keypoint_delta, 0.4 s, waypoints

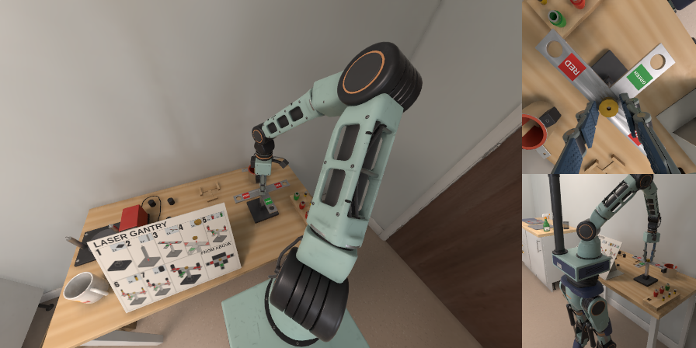R 9 601 508, -1 100 -1, -8 -1 -100, 38. Base. Camera 785, 0 71 70, 100 0 0

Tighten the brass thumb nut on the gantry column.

R499500501474500494528500502 B500500500
